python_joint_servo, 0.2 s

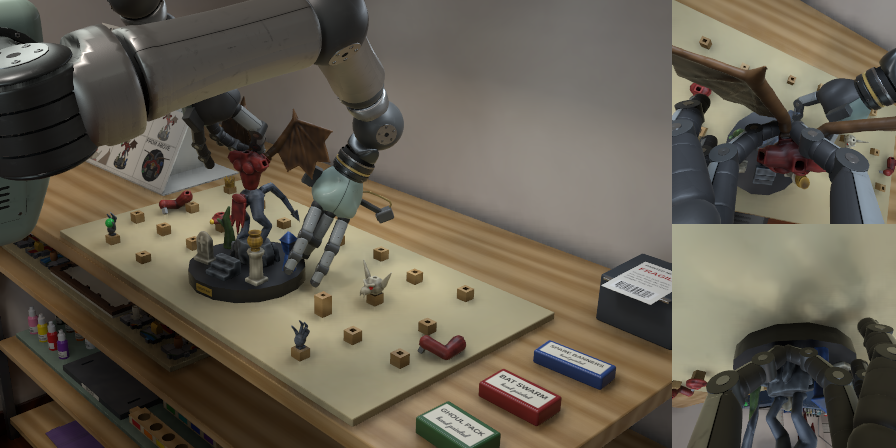R joints 101 7 -134 65 -45 56 -75, 559 -36 50, -39 31 -87, -60 -80 -1, 0, tips 0 -5 142, 23 77 145, 0 5 145, -23 78 145. L joints 133 8 -120 127 -62 -14 -47, 516 31 211, 62 -3 -79, 24 -94 22, 5, tips 0 13 144, 23 -77 145, 0 -9 145, -23 -78 145. Torso joints 711. Base. Camera -263 -1044 638, 61 69 -39, 75 -66 0
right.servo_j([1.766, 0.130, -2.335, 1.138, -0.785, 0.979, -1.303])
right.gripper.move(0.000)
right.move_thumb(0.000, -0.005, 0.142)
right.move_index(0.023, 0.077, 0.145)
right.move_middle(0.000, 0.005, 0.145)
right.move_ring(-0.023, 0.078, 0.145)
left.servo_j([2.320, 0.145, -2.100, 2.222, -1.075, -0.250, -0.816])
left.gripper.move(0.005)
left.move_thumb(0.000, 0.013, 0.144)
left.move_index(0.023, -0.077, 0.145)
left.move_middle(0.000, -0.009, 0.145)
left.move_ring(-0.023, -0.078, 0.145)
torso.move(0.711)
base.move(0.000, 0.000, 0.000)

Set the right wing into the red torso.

right.servo_j([1.760, 0.126, -2.341, 1.136, -0.787, 0.975, -1.302])
right.move_thumb(0.000, 0.021, 0.125)
right.move_index(0.023, 0.078, 0.145)
right.move_middle(0.000, -0.038, 0.110)
left.servo_j([2.318, 0.138, -2.098, 2.224, -1.079, -0.254, -0.805])
left.gripper.move(0.000)
left.move_thumb(0.000, 0.014, 0.144)
left.move_middle(0.000, -0.008, 0.145)
